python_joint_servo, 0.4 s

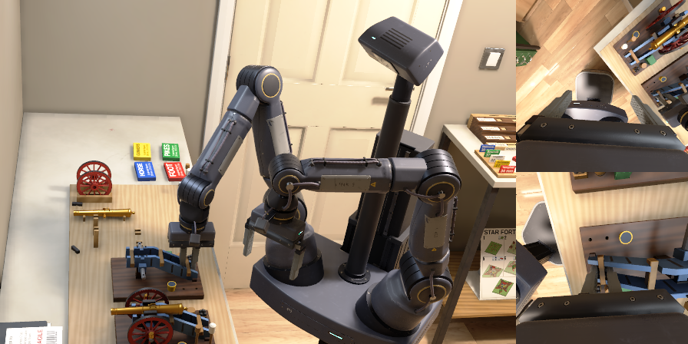R joints 54 3 36 127 -28 48 -44, 301 -325 57, 0 0 -100, 71 -71 0, 16. L joints -49 31 0 78 -13 87 51, 372 -65 251, 0 0 -100, 0 -100 0, 110. Torso joints 476. Base. Camera 1512 482 1208, -76 -41 -50, -54 83 14
right.servo_j([0.935, 0.044, 0.629, 2.224, -0.496, 0.834, -0.764])
right.gripper.move(0.016)
left.servo_j([-0.852, 0.540, -0.007, 1.361, -0.226, 1.510, 0.890])
left.gripper.move(0.110)
torso.move(0.476)
base.move(0.000, 0.000, 0.000)

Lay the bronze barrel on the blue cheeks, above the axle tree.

right.servo_j([0.930, -0.048, 0.626, 2.182, -0.385, 0.928, -0.847])
